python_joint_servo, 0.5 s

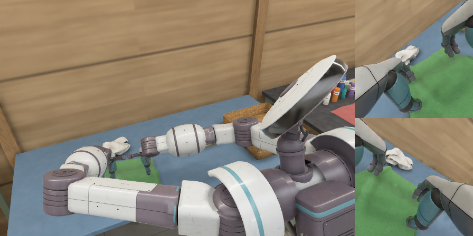R joints 94 -3 -91 71 35 -82 89, 775 265 863, 0 0 -100, 99 -17 0, 59, tips 21 18 153, 30 98 155, 6 98 154. L joints 115 60 -120 85 77 -27 27, 806 444 861, 0 -1 -100, -99 17 0, 61, tips 22 -17 153, 30 -98 155, 6 -98 154. Torso joints 484. Base. Camera -343 499 1898, 78 -29 -55, -38 -93 -4
right.servo_j([1.640, -0.055, -1.582, 1.234, 0.615, -1.438, 1.555])
right.gripper.move(0.059)
right.move_thumb(0.021, 0.018, 0.153)
right.move_index(0.030, 0.098, 0.155)
right.move_middle(0.006, 0.098, 0.154)
left.servo_j([2.012, 1.052, -2.099, 1.492, 1.338, -0.479, 0.474])
left.gripper.move(0.061)
left.move_thumb(0.022, -0.017, 0.153)
left.move_index(0.030, -0.098, 0.155)
left.move_middle(0.006, -0.098, 0.154)
torso.move(0.484)
base.move(0.000, 0.000, 0.000)

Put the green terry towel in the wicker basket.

right.servo_j([1.637, -0.055, -1.583, 1.233, 0.613, -1.436, 1.556])
right.gripper.move(0.060)
left.servo_j([2.009, 1.051, -2.098, 1.490, 1.334, -0.476, 0.477])
left.gripper.move(0.060)
left.move_thumb(0.021, -0.017, 0.153)
left.move_middle(0.006, -0.097, 0.155)
